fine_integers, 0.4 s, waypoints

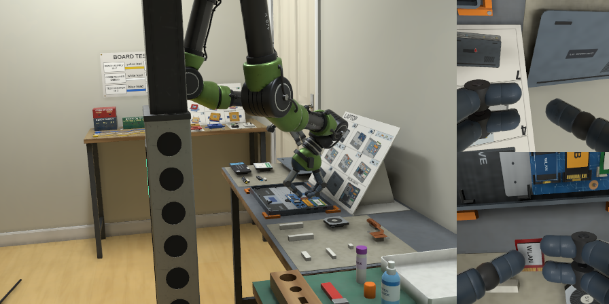R 286 23 865, -8 0 -100, 100 1 -8, 12, tips 0 -15 130, 12 14 131, -12 14 130. L 390 389 970, 50 27 -82, -7 96 27, 18, tips 0 19 129, 12 -17 131, -12 -17 130. Base. Camera -182 -1409 1327, 16 97 -20, 98 -17 -4
28581,2342,86474,-21724,-21868,823,1165,0,-1463,13008,1152,1412,13053,-1151,1411,13044,38987,38904,97030,74,25803,3832,1824,0,1853,12949,1152,-1702,13058,-1151,-1661,13017,0,0,0

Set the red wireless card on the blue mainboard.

30336,9026,83848,-21717,-21708,801,0,0,-1046,12823,1151,1042,12866,-1151,1104,12899,39007,39005,97029,77,25791,3826,1805,0,1899,12981,1151,-1757,13068,-1151,-1686,13016,0,-4,1
